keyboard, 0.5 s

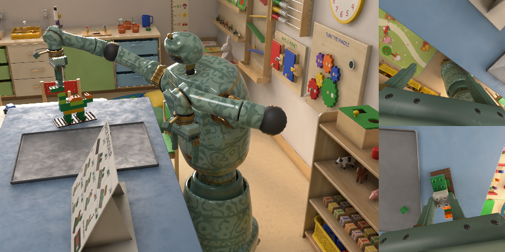R -607 681 1932, 0 100 -1, -50 1 87, 31. L -19 729 1322, 0 100 0, -58 0 82, 110. Base. Camera 893, 0 43 90, 100 0 0

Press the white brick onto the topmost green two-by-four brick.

R> f14 w1 x10
